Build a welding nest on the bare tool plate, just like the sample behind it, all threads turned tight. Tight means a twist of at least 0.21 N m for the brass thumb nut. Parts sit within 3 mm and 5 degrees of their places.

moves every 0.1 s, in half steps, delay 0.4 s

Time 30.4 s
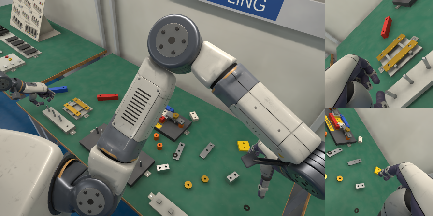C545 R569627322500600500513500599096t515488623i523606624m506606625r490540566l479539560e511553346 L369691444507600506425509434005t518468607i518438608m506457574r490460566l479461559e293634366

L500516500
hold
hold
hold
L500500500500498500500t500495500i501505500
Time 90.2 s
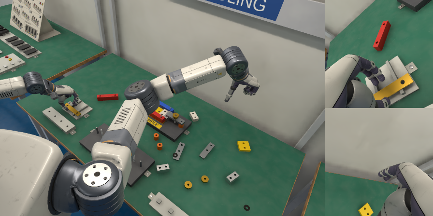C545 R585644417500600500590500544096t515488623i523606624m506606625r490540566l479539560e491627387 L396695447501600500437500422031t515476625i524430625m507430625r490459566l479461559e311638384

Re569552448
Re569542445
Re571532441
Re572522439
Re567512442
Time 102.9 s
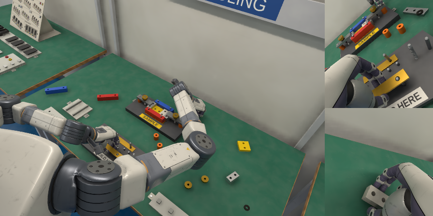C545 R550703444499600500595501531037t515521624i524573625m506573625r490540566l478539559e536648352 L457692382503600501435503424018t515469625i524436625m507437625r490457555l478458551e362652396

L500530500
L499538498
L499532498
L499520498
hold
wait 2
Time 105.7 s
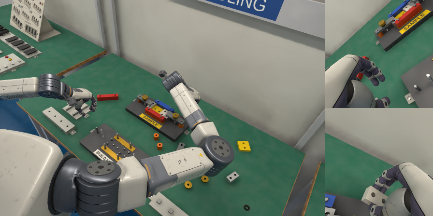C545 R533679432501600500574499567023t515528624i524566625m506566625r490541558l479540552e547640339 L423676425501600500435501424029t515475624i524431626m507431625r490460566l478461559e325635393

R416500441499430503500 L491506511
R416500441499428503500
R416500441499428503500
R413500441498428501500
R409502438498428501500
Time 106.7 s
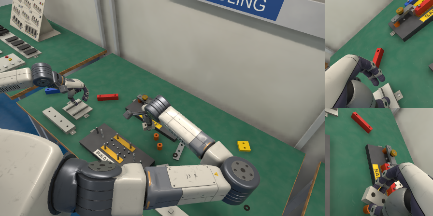C545 R490679401501600500463501593023t515528624i524566625m506566625r490542556l478542551e555633319 L414677438501600500435501424029t515475624i524431626m507431625r490460566l478461559e319634391

R436552456498460501500
R463568474498476501500
R488564489
R501542497
R500518500501500502500
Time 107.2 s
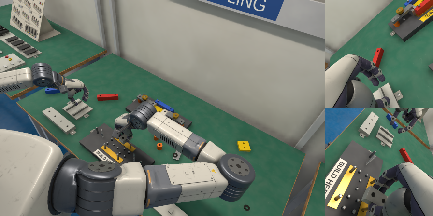C545 R470682388501600500427501568023t515528624i524566625m506566625r490542556l478542551e554635322 L414677438501600500435501424029t515475624i524431626m507431625r490460566l478461559e319634391

L500500500
hold
hold
R502500496501502502500
R501500494504502502500
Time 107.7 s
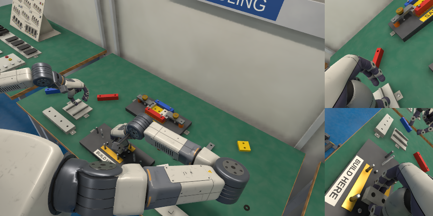C545 R467693386500600500422500562023t515528624i524566625m506566625r490542556l478542551e552641323 L414677438501600500435501424029t515475624i524431626m507431625r490460566l478461559e319634391

R501502494
R501504497
R500508500
R500514500
R500516500
R500518500
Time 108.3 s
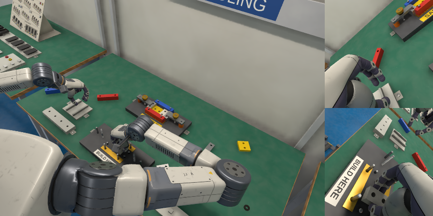C545 R467693385499600502422498563023t515528624i524566625m506566625r490542556l478542551e553640322 L414677438501600500435501424029t515475624i524431626m507431625r490460566l478461559e319634391

R500516500
R500514500
hold
hold
hold
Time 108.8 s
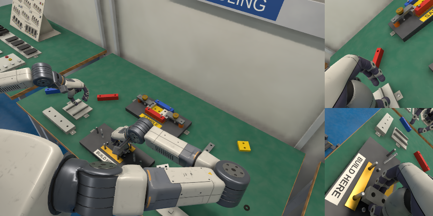C545 R467697385499600502422499563023t515528624i524566625m506566625r490542556l478542551e553642321 L414677438501600500435501424029t515475624i524431626m507431625r490460566l478461559e319634391

Rt501509498i499495499m500495499
R500498500t500501500i500499500m500499500
R500496500t500498500i500502500m500502500
R500492500t500496500i500504500m500504500
R500480500t500496500i500505500m500505500
R500462500
R500442500r500498503l500499501
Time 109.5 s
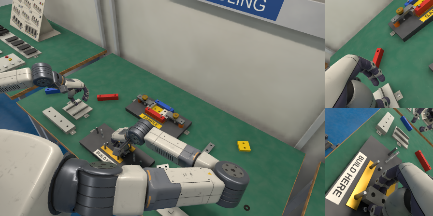C545 R467697385499600502422499563024t515527624i524566626m507566626r490542556l478542551e553642321 L414677438501600500435501424029t515475624i524431626m507431625r490460566l478461559e319634391

R500426500r500499506l501498505
R500416500r500499505l500498504
R500418500l501499506
R500448500r500500502
Rr500500502l501499504
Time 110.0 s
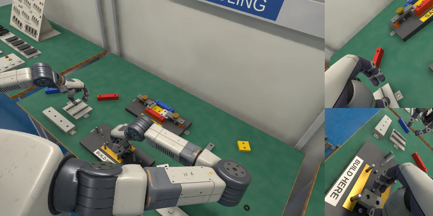C545 R467689385499600502422498563034t515522624i524572626m507572626r490541558l478541552e553638322 L414677438501600500435501424029t515475624i524431626m507431625r490460566l478461559e319634391

Rr500500502l500500502
Rr500500502l500500501
Rr500500502
hold
hold
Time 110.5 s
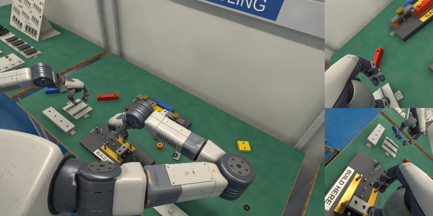C545 R467676385499600502422498563035t515522624i524572626m507572626r490540563l479539558e554635323 L414677438501600500435501424029t515475624i524431626m507431625r490460566l478461559e319634391

L501500502 B499498496
B495491482
B490482464
B485474447
R509500496 B483469437
B484468435
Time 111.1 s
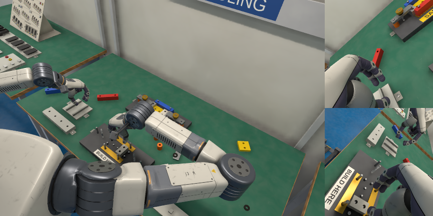C545 R468676384500600501423499564035t515522624i524572626m507572626r490540566l478539559e554635323 L415677438501600500434501425029t515475624i524431626m507431625r490460566l478461559e320634391

B487470441
B491476452
B495485470
L497502502500500500500
hold
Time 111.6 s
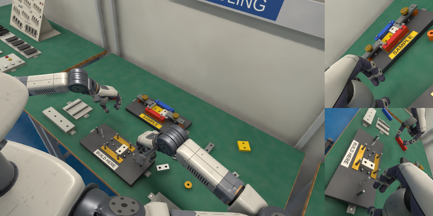C545 R498676362499600502437498578035t515522624i524572626m507572626r490540566l478539559e568635288 L457677424501600500421501439029t515475624i524431626m507431625r490460566l478461559e350634397

hold
hold
L503498498
hold
hold
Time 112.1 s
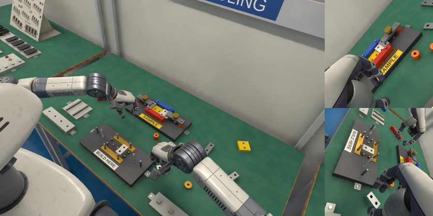C545 R507676354500600502443498582035t515522624i524572626m507572626r490540566l478539559e574635270 L471677419500600500417501445029t515475624i524431626m507431625r490460566l478461559e367634400

hold
hold
hold
hold
R521504510500508500500t500491500i500509500m500509500 L518506488500506500500t500502500i500498500m499498500
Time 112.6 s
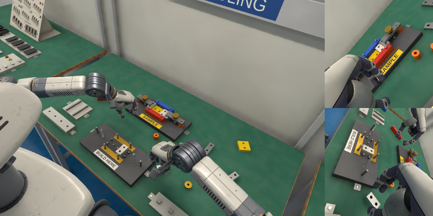C545 R507676354500600502443499582035t515522624i524572626m507572626r490540566l478539559e574635270 L471677419501600500417501445029t515475624i524431626m507431625r490460566l478461559e367634400

R545508523500518500500t500488500i500512500m500512500 L539514476500514500500
R574514534500532500500 L561524461500524500500
R591518542500544500500 L570526457500532500500m500499500
R605520547500558500500 L572526453500538500500
R607520550500566500500 L569524455500540500500
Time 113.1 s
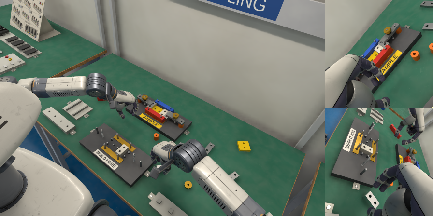C545 R511677356500600502447499585049t515515625i524579626m507579626r490540566l478539559e574635269 L474678417501600500414501448032t515477624i524429626m506430625r490460566l478461559e370635400

R603518548500570500500 L566524458500540500500
R599518549500572500500 L566526458500540500500e563506500
R595518547500572500500 L570528457500540500500
R591518544499574498500 L572532456500538500500
R590516543499574498500 L564534459500530500500
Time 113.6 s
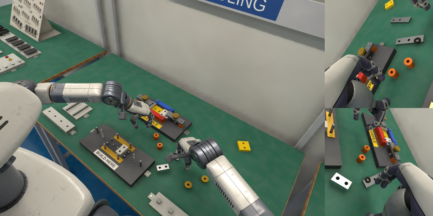C545 R532681365500600501486499599058t515510624i524583626m507584626r490540566l478539559e574634267 L489684407500600500404500473033t515477624i524429626m506429625r490460566l478461559e381638401

R590516543501574497500 L550536466500520500500
R590516543502572499500e489524558 L526524482500510500500
R588516544500572500500e487522567 L510510493
R592516546500572500500
R596518548499574498500
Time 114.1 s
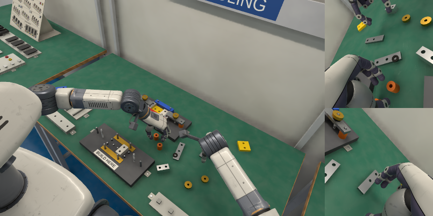C545 R556685376500600500546500589058t515510624i524583626m507584626r490540566l478539559e573640274 L505691396499600500400499503033t515477624i524429626m506429625r490460566l478461559e398641400

R602518549499572498500 L499500503
R604518553499572498500
R605520552502566499500
R600524550502558499500
R583528540499542498500
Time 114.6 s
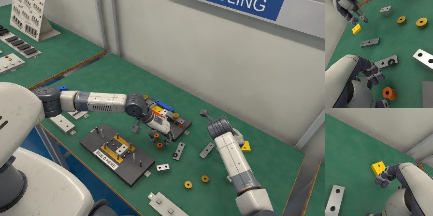C545 R579689387500600500589500546058t515510624i524583626m507584626r490540566l478539559e569646290 L508694395500600500400500506033t515477624i524429626m506429625r490460566l478461559e402643398

R562528530499528498500
R534520518501514497500
hold
hold
hold
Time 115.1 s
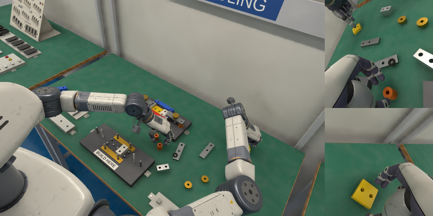C545 R602695398499600500600501500058t515510624i524584626m507584626r490540566l478539559e560647314 L508694395500600500400500506033t515477624i524429626m506429625r490460566l478461559e402643398

R500500500500500500500
hold
R500500500
L499500498
hold
L499502498
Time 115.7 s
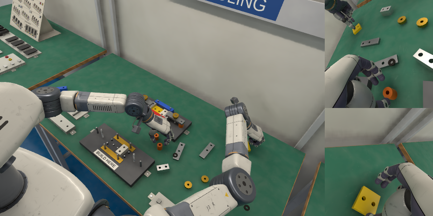C545 R605697399500600500600500496058t515510624i524584626m507584626r490540566l478539559e557646320 L508694395500600500400500506033t515477624i524429626m506429625r490460566l478461559e402643398

hold
hold
hold
L499512503
L498524504499500498500
L498532504
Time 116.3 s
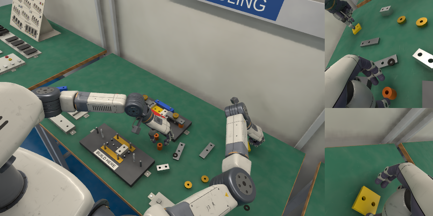C545 R605697399500600500600500496058t515510624i524584626m507584626r490540566l478539559e557646320 L508694395500600500400500506033t515477624i524429626m506429625r490460566l478461559e402643398

L498528501
L500526500
R500500500 L502524499
hold
L500506500
hold
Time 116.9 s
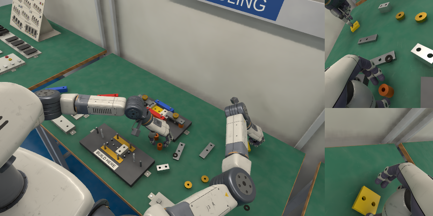C545 R605697399500600500600500496058t515510624i524584626m507584626r490540566l478539559e557646320 L507699395500600500400500506033t515477624i524429626m506429625r490460566l478461559e401646397

hold
Lt500495500i500506500m500505500
L498502501
Li499506500m500505500
Lt500496500i499506500m500505500
Lt500496500i500501500m500505500
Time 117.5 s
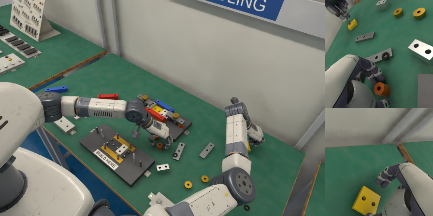C545 R605697399500600500600500496058t515510624i524584626m507584626r490540566l478539559e557646320 L507702395500600500400500506033t515477624i524429626m506429625r490460566l478461559e401648397

L500500500501502502500t500496500m500505500
Lt500499499i500503499m500501499
L499500498500500500500t500495499i499505499m500502499r500500499
L491490487t500492498i499506499m500503498r500500497l501500497
L481478472e477486509
